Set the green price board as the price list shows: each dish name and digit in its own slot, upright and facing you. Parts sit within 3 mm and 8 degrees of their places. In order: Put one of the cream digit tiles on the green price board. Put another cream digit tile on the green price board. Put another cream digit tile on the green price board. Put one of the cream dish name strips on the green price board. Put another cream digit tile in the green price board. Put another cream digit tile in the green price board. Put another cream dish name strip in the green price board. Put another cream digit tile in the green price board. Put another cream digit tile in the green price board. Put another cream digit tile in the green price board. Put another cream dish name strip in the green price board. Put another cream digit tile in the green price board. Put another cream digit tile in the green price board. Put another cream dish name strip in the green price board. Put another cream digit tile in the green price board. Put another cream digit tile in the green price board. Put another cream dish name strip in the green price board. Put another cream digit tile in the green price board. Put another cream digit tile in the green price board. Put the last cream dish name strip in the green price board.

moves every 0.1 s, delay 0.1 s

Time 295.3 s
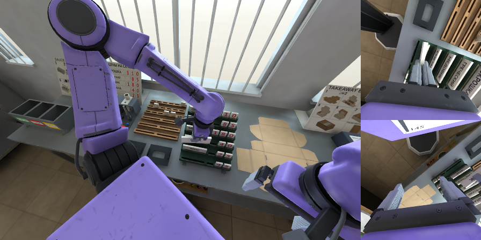C552 R546583255500600500427500568094e607538199 L512623315487599504508498600007e448522324 E543551

L500569490498509500500e550520515
L499561494499504500500e545521512
L499550498e536521510
L499539500e528519507
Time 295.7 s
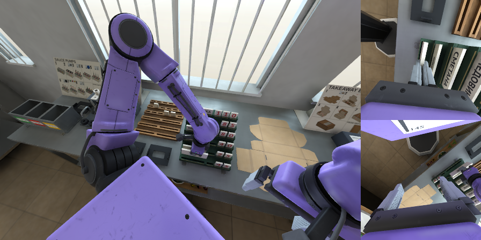C552 R546583255500600500427500568094e607538199 L512648312485599503521500598007e466530331 E543551

L499527501
L500517501
L500508500
L500503500
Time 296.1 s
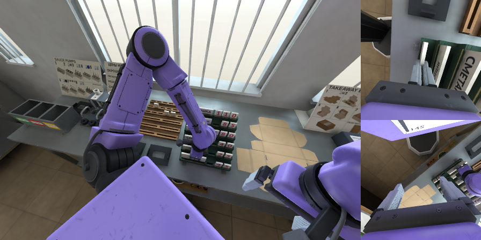C552 R546583255500600500427500568094e607538199 L512657312486599503521500598007e474536333 E543551

hold
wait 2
L499501500
L499503500
L499505500
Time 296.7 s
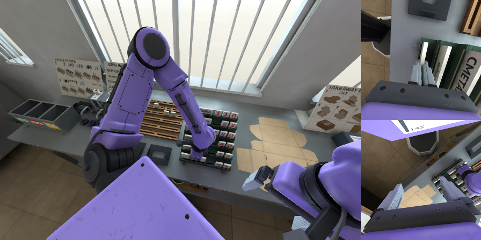C552 R546583255500600500427500568094e607538199 L512658312486599503521500598007e475536333 E543551

L499506500
L500507500500500499500
L500507500
L500506500
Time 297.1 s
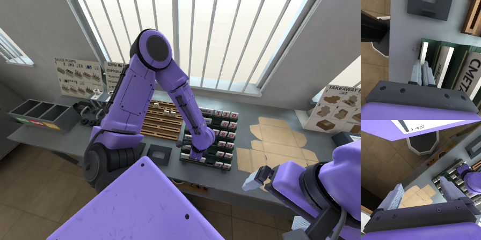C552 R546583255500600500427500568094e607538199 L511660312486599503521500598007e477537333 E543551

L500505500
L500506500
L500506500
L500505500
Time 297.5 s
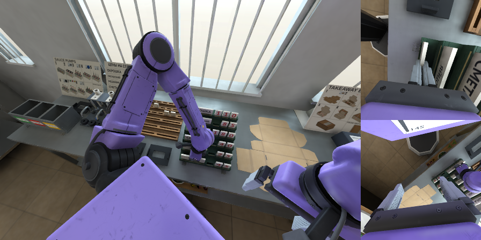C552 R546583255500600500427500568094e607538199 L511663312487599503521500598007e478538333 E543551

hold
hold
L500501500500500500515
hold
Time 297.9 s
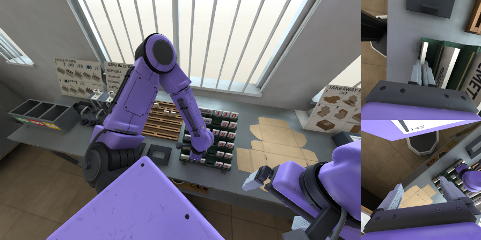C552 R546583255500600500427500568094e607538199 L511664312487599503521500598007e479539334 E543551

hold
hold
L500498500
L500494500
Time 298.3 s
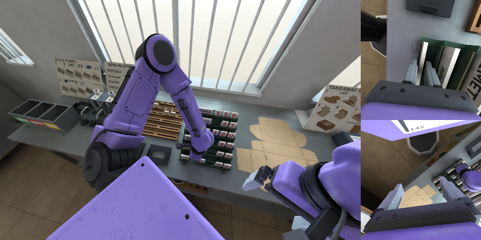C552 R546583255500600500427500568094e607538199 L511664312486599503521500598022e479539333 E543551

L499486500e489493500
L499473500e480485498
L499460501500500500503e469478495
L496445504e454472491
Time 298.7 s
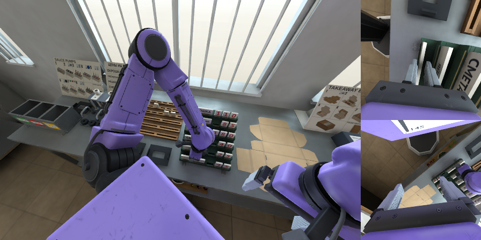C552 R546584255500600500427500568094e607538199 L511658312487599503521500598022e475537333 E543551

L491435508500500499506e439472488
L482431517e423477486
L474437524499500498512e417489484
L472455525e428501487
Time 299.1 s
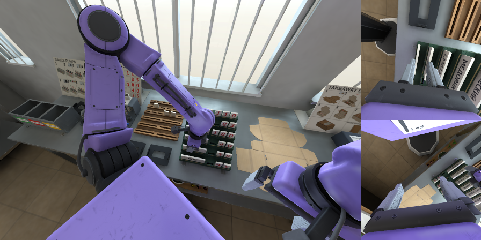C552 R546583255500600500427500568094e607538199 L507634317489599503521499598043e454527329 E543551

L475474522499500499500
L478486520500500500500
L480489520500500499500e457527502
L479490520500500499511e447560515
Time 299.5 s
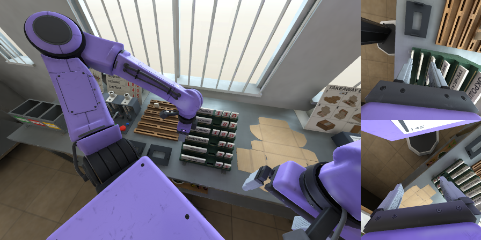C552 R546583255500600500427500568094e607538198 L498623324491600502521500598043e430528325 E543551

L477493521499500499500e443595522
L474497524500500499500
L474500526500499499500
L475501525501499499509e480600491
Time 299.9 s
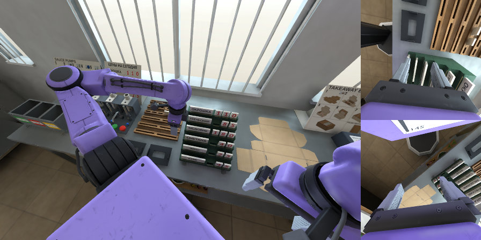C552 R546583255500600500427500568094e608538198 L490620332495600501522500598054e411559330 E543551

L473501527500500498500e485577480
L466501532500500498505e484552473
L463501533500499498500e484531473
L466501530e487516479
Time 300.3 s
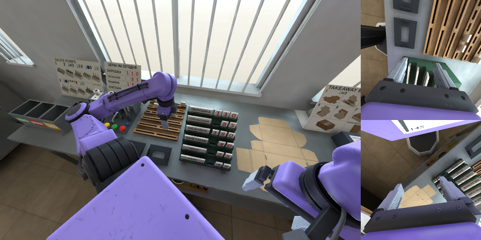C552 R546583255500600500427500568094e607538199 L478621343499600500522500598068e403592324 E543551

L475501522500499500500e491507486
L485501514500500500500e495501492
L492501507e496498495
L496500503501500501503e497496498
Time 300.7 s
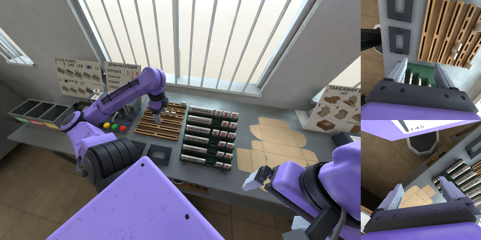C552 R546583255500600500427500568094e607538198 L471621350501600500521500598068e400596317 E543551

Le499496500
L499500501500500500500
hold
hold
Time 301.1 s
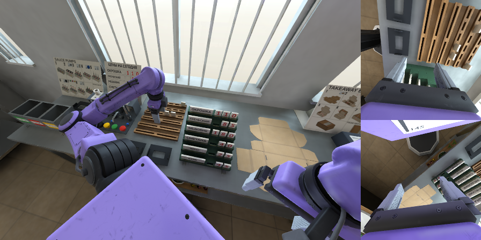C552 R546583255500600500427500568094e607538199 L470621351500600500521500598071e399595317 E543551

hold
hold
hold
hold
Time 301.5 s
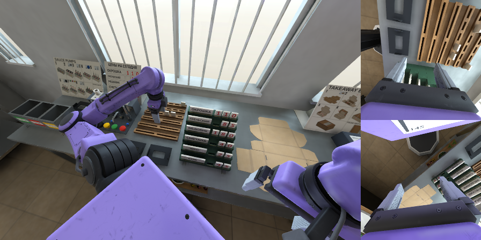C552 R546583255500600500427500568094e607538199 L470621351500600500521500598071e399596317 E543551

hold
hold
hold
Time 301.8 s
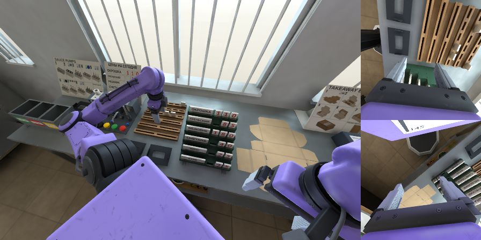C552 R546583255500600500427500568094e607538199 L470621351500600500521500598071e399596317 E543551

hold
hold
hold
hold
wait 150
done
